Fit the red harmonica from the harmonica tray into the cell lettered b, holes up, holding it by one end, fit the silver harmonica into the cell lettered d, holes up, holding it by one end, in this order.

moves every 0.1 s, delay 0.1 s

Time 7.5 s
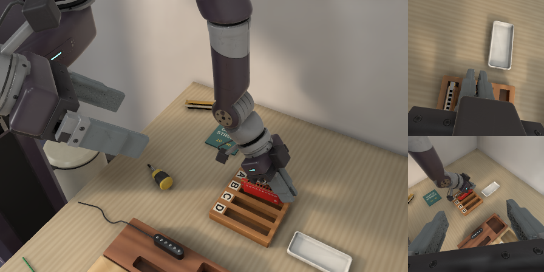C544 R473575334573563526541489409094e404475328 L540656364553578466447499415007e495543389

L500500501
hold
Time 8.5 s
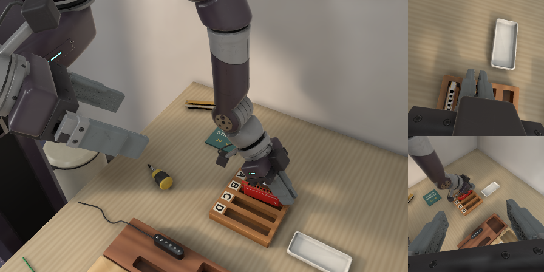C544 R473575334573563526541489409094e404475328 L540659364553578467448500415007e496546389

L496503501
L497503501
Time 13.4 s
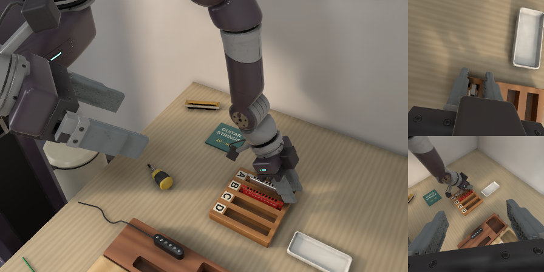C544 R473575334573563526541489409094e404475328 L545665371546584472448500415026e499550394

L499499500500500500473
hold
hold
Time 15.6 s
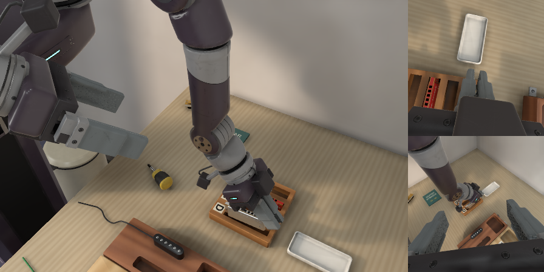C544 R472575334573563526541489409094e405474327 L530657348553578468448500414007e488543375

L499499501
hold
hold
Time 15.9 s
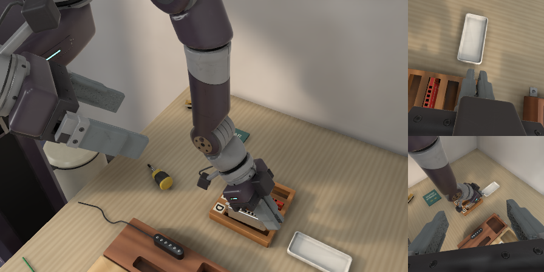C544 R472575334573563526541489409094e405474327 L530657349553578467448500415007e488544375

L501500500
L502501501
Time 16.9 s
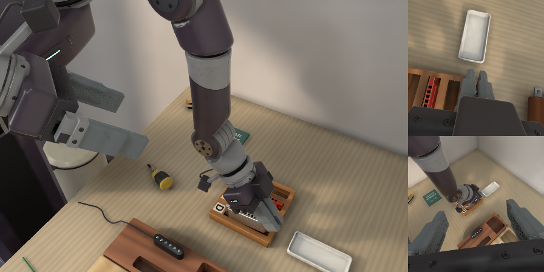C544 R472575334573563526541489409094e405474327 L531660349553578467448500414007e489547376

L499503500501500501500
L500503500501500502500
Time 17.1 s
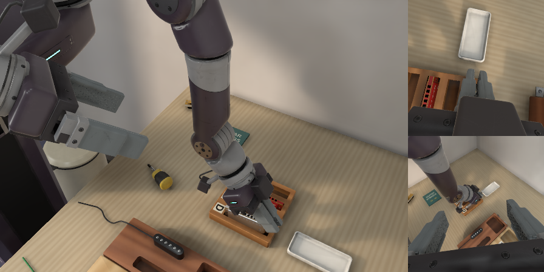C544 R472575334573563526541489409094e405474327 L530661349553578468448500414007e489547375

L500502500501500502500
L499500500
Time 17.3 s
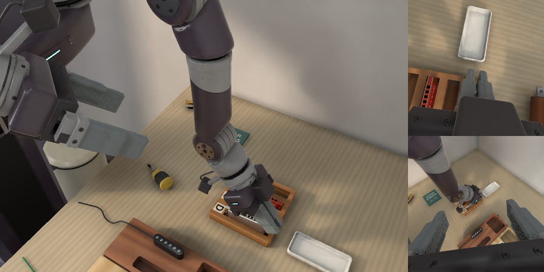C544 R472575334573563526541489409094e405474327 L531662349552579469448500414007e489548375

hold
hold
L500502500501500502500
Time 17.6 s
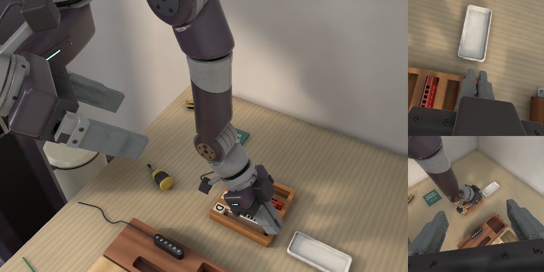C544 R473575334573563526541489409094e405474327 L531662349552580469448500414007e489548375

L501505499503500504500
L501505499503500504500
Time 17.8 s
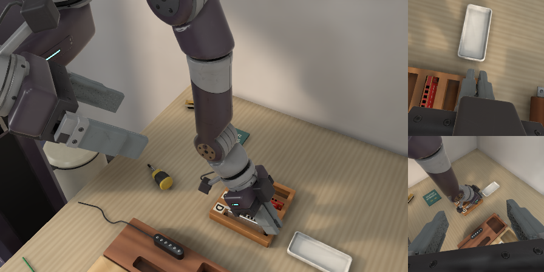C544 R472575334573563526541489409094e405474327 L531663349551581469448500414007e489548375

L500504500502500504519
L500502500
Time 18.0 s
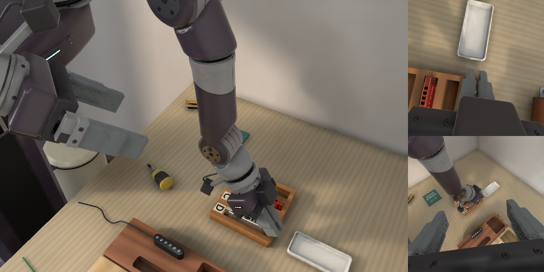C544 R472575334573563526541489409094e405474327 L531664349548583471448500414007e489549375

hold
hold
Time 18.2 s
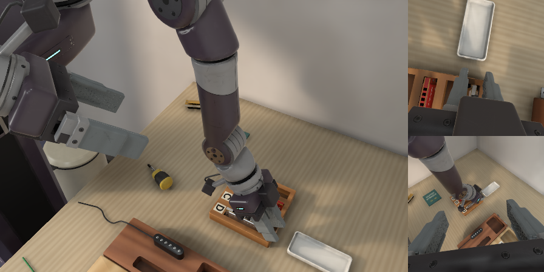C544 R473575334573563526541489409094e405474327 L531665349546584472448500414026e490549375

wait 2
L499494501
L499488501
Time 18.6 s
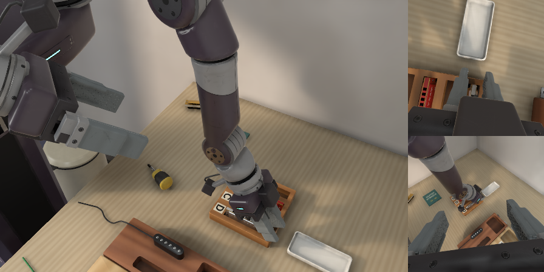C544 R472575334573563526541489409094e405474327 L531665349546584472448500414026e490549375

L498480501
L496472502500500500510
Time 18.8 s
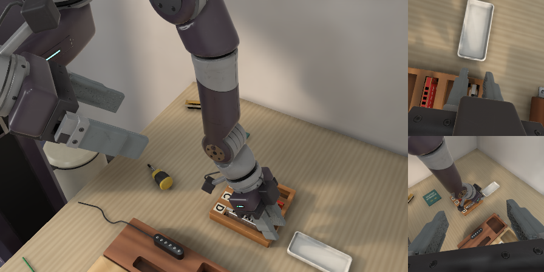C544 R473575334573563526541489409094e405474327 L531663349546584472448500414026e490547375

L489467506
L481466511501500500513
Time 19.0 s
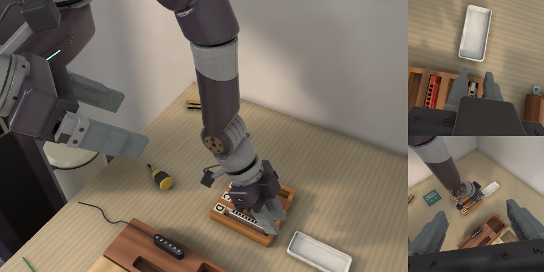C544 R473575334573563526541489409094e405474327 L531657349546584472448500414035e489541375

L476465514
L474465515500500500509
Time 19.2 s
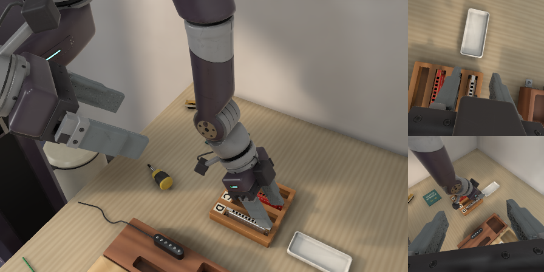C544 R473575334573563526541489410094e405474327 L527650351546584472448500414048e488532376

L475468515
L479473513500500500503
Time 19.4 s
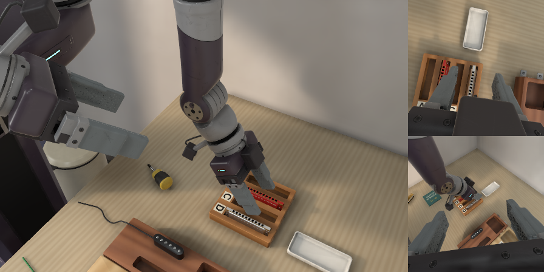C544 R472575334573563526541489410094e405474327 L521642355546584472448500415057e485524377

L484480510
L490488506
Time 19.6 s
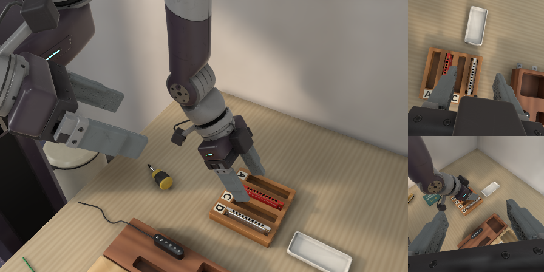C544 R472575334573563526541489410094e405474327 L516636357546584472448500415060e483518378

L495495503
hold
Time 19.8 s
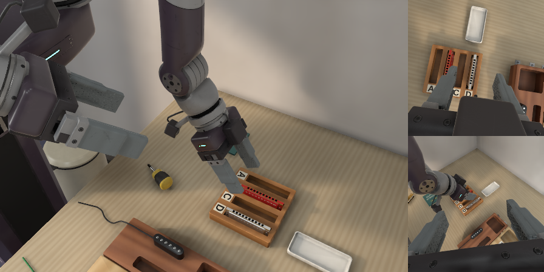C544 R472575334573563526541489409094e405474327 L514633359546584472448500415060e482515379

hold
hold
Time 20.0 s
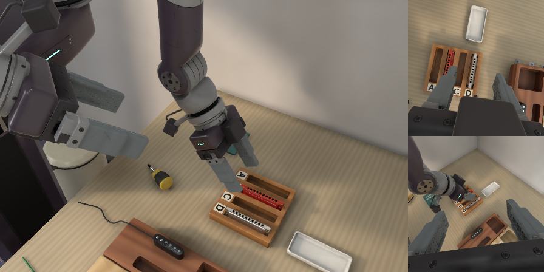C544 R473575334573563526541489409094e405474327 L514633359546584472448500415060e482515379

hold
hold
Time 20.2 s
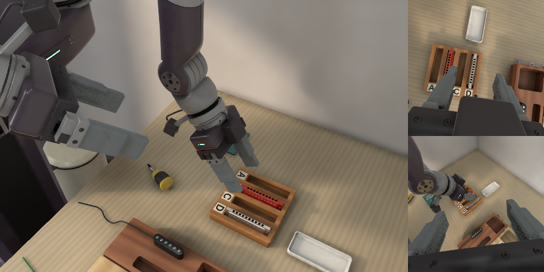C544 R473575334573563526541489409094e405474327 L514633359546584472448500415060e482515379

hold
hold
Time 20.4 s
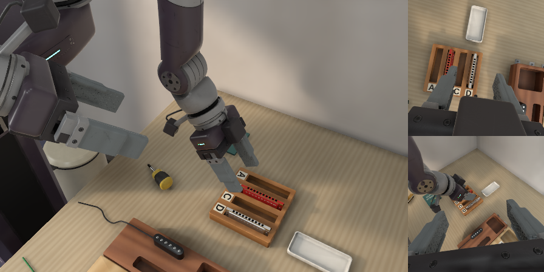C544 R472575334573563526541489409094e405474327 L514633359546584472448500415060e482515379

hold
hold
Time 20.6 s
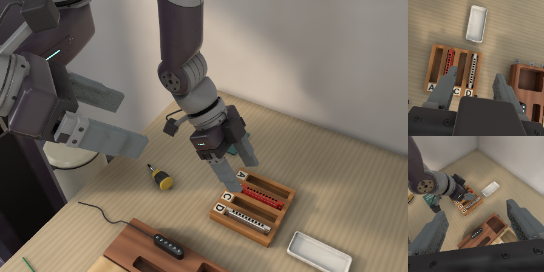C544 R472575334573563526541489409094e405474327 L514633359546584472448500415060e482515379

hold
hold
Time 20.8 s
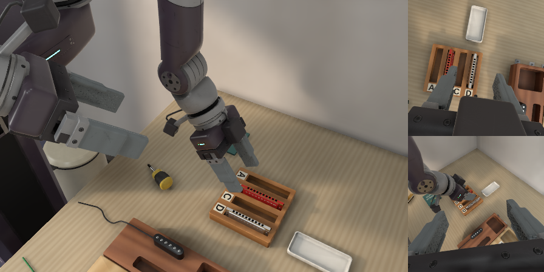C544 R472575334573563526541489409094e405474327 L514633359546584472448500415060e482515379

done
